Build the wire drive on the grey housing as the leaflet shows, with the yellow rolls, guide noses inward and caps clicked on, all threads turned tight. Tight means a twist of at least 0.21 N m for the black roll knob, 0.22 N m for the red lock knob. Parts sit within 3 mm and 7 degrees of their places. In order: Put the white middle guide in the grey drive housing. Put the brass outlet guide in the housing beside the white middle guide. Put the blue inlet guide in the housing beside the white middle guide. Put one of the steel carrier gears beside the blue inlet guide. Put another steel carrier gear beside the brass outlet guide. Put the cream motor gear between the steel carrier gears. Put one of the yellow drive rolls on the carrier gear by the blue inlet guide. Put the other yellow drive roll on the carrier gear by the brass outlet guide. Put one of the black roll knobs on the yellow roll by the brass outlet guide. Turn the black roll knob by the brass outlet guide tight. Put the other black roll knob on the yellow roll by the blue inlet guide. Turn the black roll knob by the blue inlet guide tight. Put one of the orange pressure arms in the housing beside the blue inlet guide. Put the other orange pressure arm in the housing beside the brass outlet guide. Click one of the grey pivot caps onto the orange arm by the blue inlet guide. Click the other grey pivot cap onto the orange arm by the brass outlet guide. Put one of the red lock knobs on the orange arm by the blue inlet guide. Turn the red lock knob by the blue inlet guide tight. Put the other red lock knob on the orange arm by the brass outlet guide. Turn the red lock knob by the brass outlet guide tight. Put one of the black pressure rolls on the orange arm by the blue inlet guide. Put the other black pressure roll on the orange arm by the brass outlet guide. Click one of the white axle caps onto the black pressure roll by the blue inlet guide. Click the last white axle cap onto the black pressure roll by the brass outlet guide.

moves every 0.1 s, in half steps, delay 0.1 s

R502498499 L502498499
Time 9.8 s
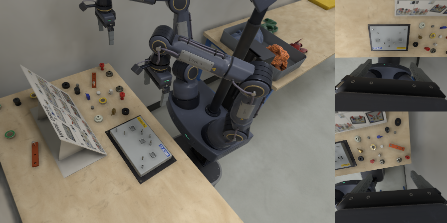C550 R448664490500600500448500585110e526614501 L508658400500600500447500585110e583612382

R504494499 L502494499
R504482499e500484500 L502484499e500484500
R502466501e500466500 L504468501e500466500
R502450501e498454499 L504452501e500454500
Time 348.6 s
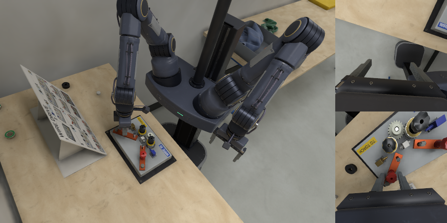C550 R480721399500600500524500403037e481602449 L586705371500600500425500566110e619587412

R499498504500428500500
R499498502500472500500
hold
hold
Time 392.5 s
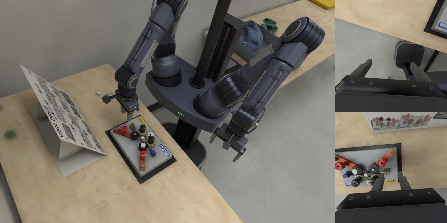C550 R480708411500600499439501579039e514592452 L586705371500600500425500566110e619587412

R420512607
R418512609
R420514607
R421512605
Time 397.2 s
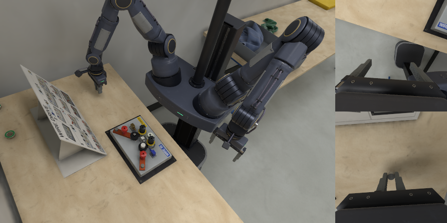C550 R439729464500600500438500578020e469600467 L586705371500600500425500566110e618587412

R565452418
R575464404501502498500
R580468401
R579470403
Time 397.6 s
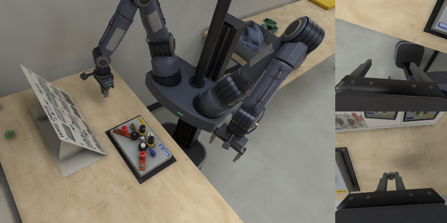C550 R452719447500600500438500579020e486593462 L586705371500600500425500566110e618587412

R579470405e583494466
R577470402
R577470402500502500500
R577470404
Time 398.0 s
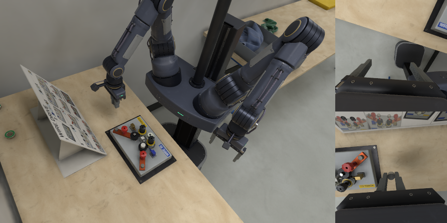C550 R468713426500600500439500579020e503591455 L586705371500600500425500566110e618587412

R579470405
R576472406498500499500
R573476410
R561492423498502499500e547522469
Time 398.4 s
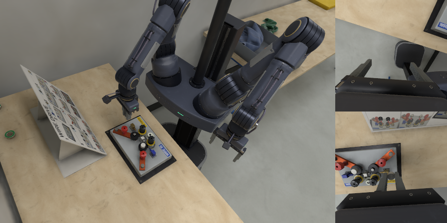C550 R484707406500600500439500579020e517593450 L586705371500600500425500566110e618587412

R549514440
R528540466
R512554485
R502548499
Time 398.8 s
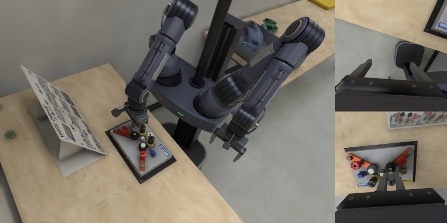C550 R492711395500600500440500580020e525598443 L586705371500600500425500566110e618587412

R499530502
R499512504
hold
hold
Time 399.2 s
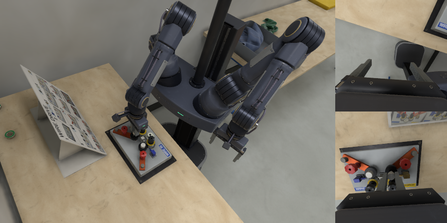C550 R492717394500600500440500580020e523601438 L586705371500600500425500566110e618587412

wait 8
R499500504
R497504503
R498508501
R499510502
R499510502
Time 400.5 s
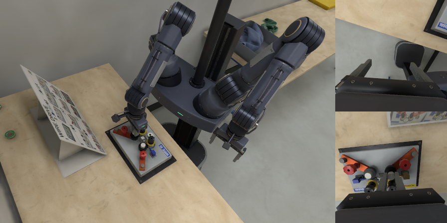C550 R492718394500600500440500580020e523602438 L586705371500600500425500566110e618587412

R499508504
R499508502
R499508504
R499506504
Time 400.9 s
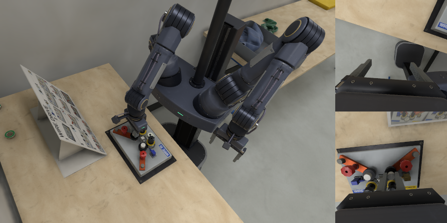C550 R492720394500600500440500580020e522603437 L586705371500600500425500566110e618587412

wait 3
R501502502
R501506502
R499508504
R499512504
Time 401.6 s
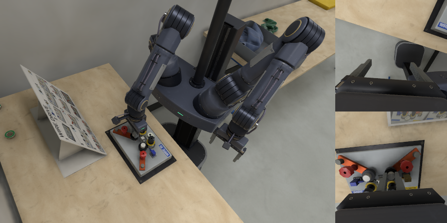C550 R492721394500600500440500580020e522603436 L586705371500600500425500566110e618587412

hold
hold
R499504504
R499500504
R499496504
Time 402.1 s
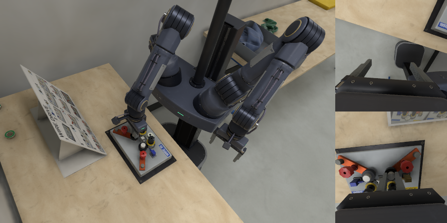C550 R492722394500600500440500580020e522604436 L586705371500600500425500566110e618587411

R499494504
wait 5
R499498502
hold
hold
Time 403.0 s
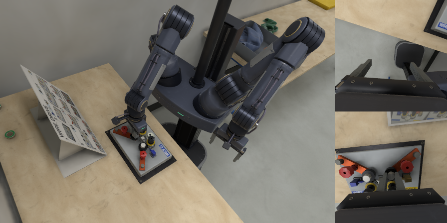C550 R492722394500600500440500580020e522603436 L586705371500600500425500566110e619587412

hold
R499498504500500500510
R499498504500500500509
hold
hold
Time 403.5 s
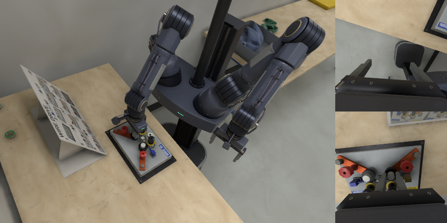C550 R492722394500600500440500580030e522603436 L586705371500600500425500566110e618587412

R501492502
R501474502
R498448506500500500540
R493424513500500500540
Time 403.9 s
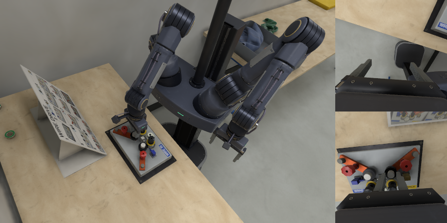C550 R492718394500600500440500580029e522602437 L586705371500600500425500566110e618587412

R481416532500500500540
R459428564500500500540
R441442592500500500540
R433452605500500500540e467458578
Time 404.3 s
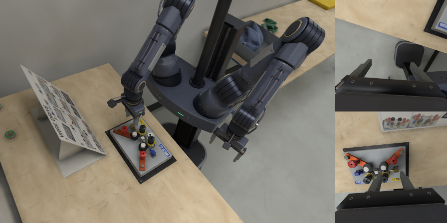C550 R486703403500600500440500580057e521594449 L586705371500600500425500566110e618587412

R439458600e472466575
R447466585
R461476564
R474482543502500501500
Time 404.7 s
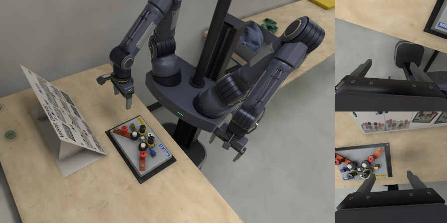C550 R475695422500600499440501580090e515586465 L586705371500600500425500566110e618587411

R485488527
hold
hold
R499500502
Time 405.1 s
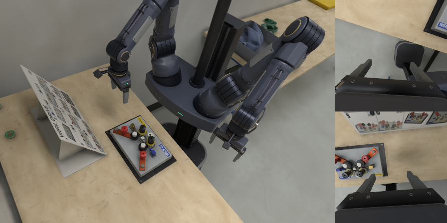C550 R472693426500600500440500580090e513584471 L586705371500600500425500566110e618587412

hold
hold
hold
hold
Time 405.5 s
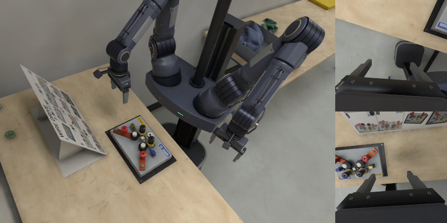C550 R472693426500600500440500580090e513584470 L586705371500600500425500566110e618587412

hold
hold
hold
hold
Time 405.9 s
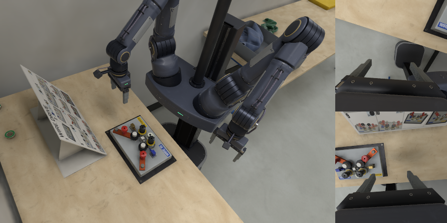C550 R472693426500600500440500580090e513584470 L586705371500600500425500566110e618587412

done
